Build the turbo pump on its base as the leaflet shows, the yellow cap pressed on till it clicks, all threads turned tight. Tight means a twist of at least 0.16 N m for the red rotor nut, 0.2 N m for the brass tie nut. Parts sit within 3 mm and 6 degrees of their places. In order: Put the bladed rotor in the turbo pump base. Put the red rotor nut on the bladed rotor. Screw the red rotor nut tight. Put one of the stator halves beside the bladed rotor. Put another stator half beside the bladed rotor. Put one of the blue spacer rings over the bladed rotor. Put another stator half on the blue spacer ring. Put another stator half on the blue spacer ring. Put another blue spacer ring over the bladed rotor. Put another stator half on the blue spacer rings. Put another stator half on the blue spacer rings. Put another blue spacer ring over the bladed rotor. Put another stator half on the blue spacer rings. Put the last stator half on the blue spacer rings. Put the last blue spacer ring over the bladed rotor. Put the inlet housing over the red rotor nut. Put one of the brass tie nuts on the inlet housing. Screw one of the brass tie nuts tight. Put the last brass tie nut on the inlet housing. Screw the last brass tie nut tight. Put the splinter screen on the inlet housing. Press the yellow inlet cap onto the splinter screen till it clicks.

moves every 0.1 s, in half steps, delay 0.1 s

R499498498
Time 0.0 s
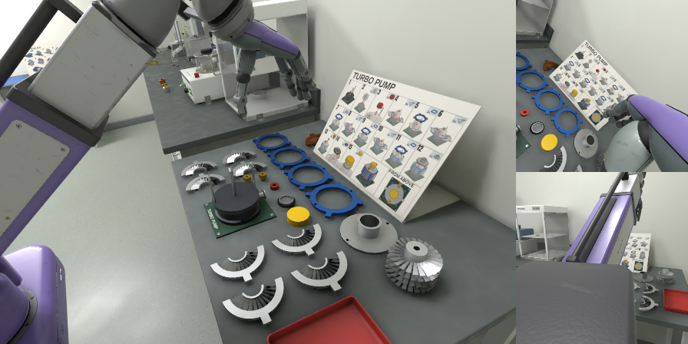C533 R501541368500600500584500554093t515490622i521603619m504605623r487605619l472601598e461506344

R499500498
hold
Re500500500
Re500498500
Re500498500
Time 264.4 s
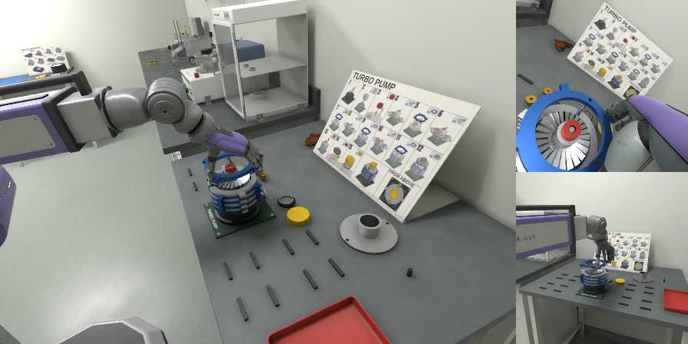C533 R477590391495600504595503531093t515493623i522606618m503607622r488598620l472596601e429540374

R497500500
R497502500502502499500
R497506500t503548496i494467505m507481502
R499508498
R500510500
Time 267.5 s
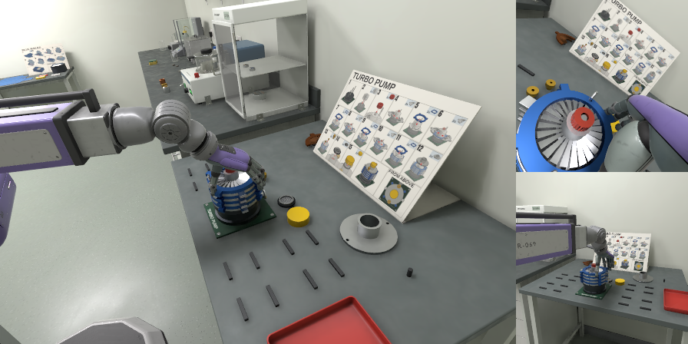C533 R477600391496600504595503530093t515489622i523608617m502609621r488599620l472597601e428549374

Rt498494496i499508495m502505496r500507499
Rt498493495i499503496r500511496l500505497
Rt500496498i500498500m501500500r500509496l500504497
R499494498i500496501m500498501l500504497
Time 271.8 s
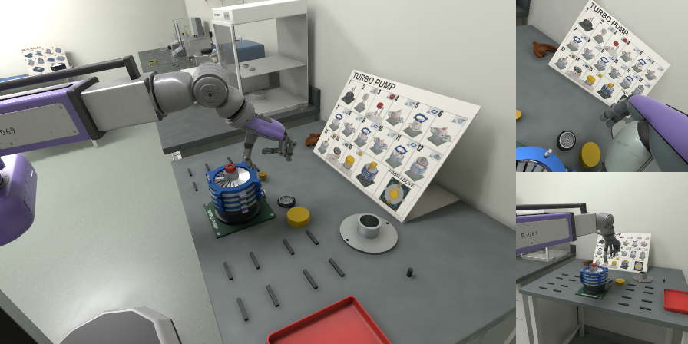C533 R500588396496600504597502526076t515502622i523593622m506593623r491531578l481532571e451538381

R598546451498508497500t500502500m500496500
R598546451498508497500
R598546451498508497500t500502500
R598546451496508498500t500503500i500497500m500498500r500500499
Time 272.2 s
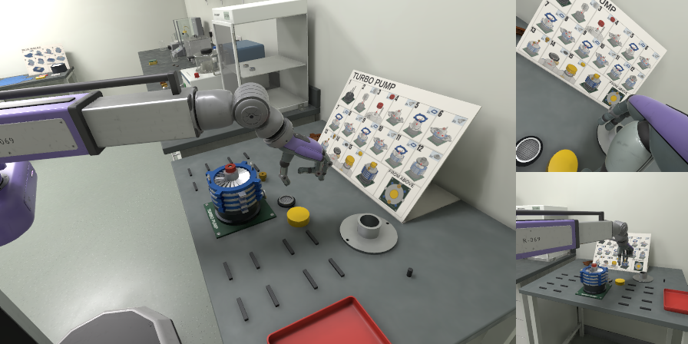C533 R520597386498600503598502521065t515507622i523586623m506587623r491531578l481532571e469546375

R596544452496508498500t501512499i500493500m500493499r500499496l501499497
R596546452498508497500t500501500i500501500m501500500r500499500l501500500
R593542455498508497500t500498500i500503500m500502500r500500501
R578536462498506497500
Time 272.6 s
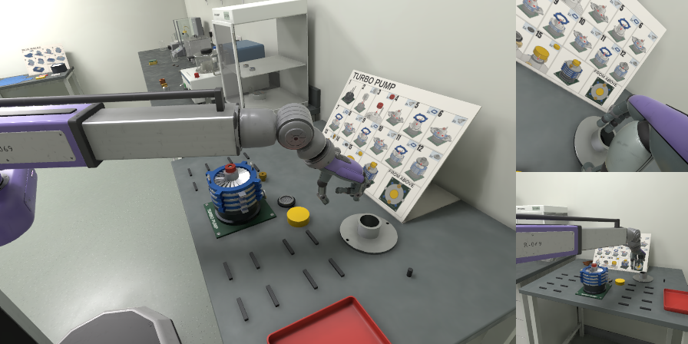C533 R539606377498600501599502516053t516514622i523582623m506583622r491531576l481532569e488554369

R560528470498506497500
R533516481
hold
hold
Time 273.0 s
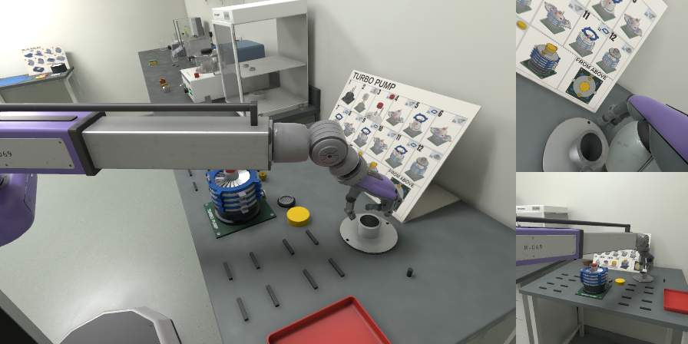C533 R552613371499600500599501512062t515510622i523586623m506586623r491531578l482532571e500560365

hold
hold
hold
R497496502
hold
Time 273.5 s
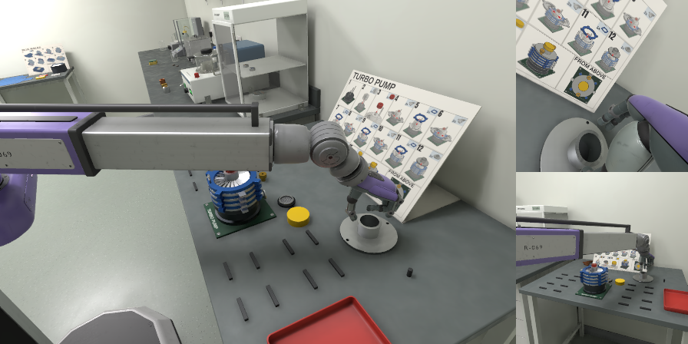C533 R552613370500600500599500512062t515510622i523586623m506586623r491531578l482532571e500560365

hold
hold
R500514500
R500530500t500501500i500497500m500498500
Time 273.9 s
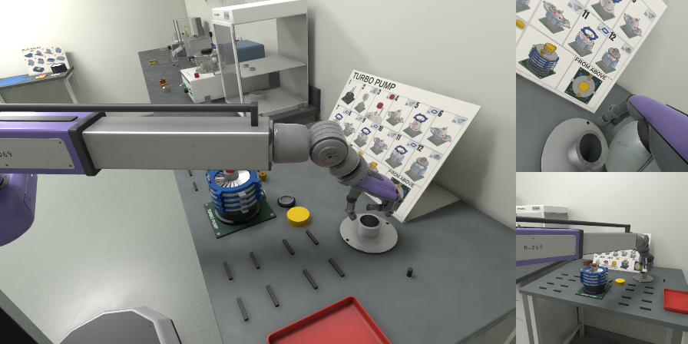C533 R552613371500600500599500512062t515510622i523586623m506586623r491531578l482532571e500560365

R500538500t500504500i500495500m500495500
R497534500t500501500i500499500m500499500
R497520500t500512499i500494501m500494500r500499498l501500499
R497508500t500499500i500498500m500499500r500500499l501500500
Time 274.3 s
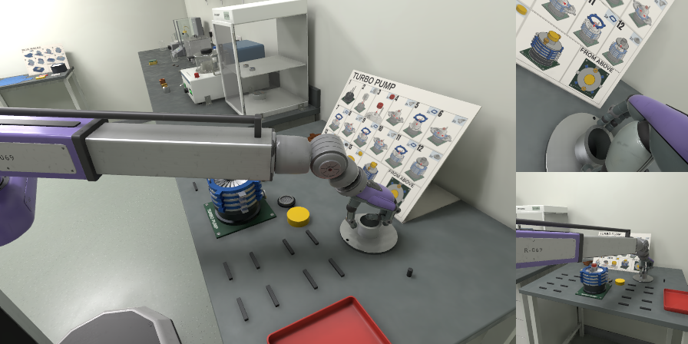C533 R552620371500600500599500512056t515512622i523583623m506583623r491531578l482532571e500566365

Rt500501500m500498500
Rt501511498i500495500m500493499r500500498l501500499
Rt503532491i499485498m500483496r500499496l501499497
Rt504543483i498477496m500476493r500499496l502499496
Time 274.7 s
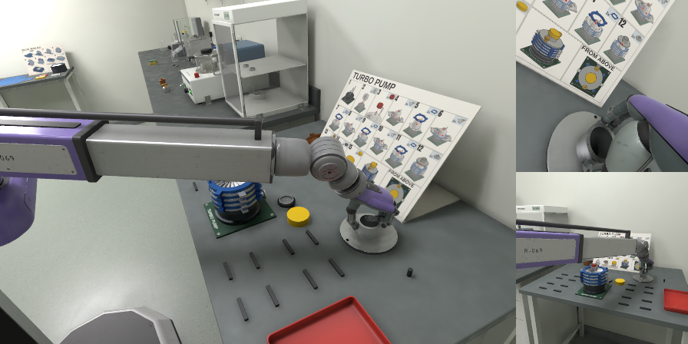C533 R552621371500600500599500512044t516519621i524579623m506578622r492531577l482532570e500567365

Rt504539484i498478496r500499496l502499496
Rt505541482i498477495m499477492r500499496l502500496
Rr500499496l501499496
Rr500499496l501499496
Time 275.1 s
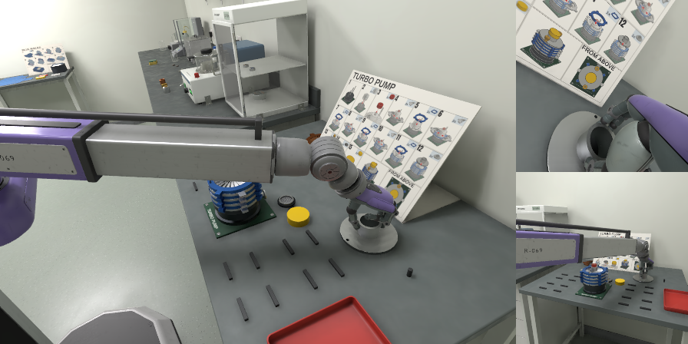C533 R552621371499600500599501512040t515521622i525576623m506576622r492530572l483531564e500567365

Rt505541481r500499496l501500496
Rr500499496l501500497
Rr500499496
R500484500r500500496l500501498
R500462500
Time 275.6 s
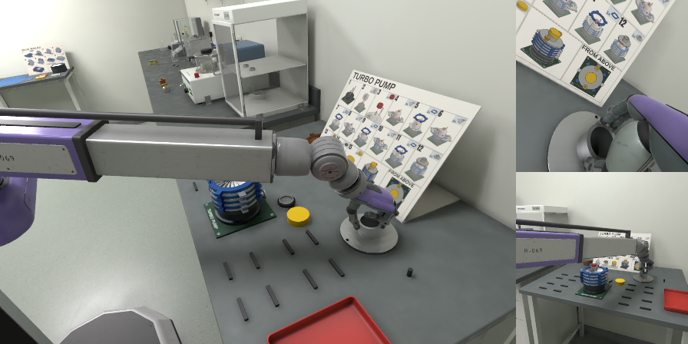C533 R552621371499600500599501512040t515521622i525576623m505576622r492528567l484530559e500567365

R497442500
R497436500r500500497
R497448500
R497470500
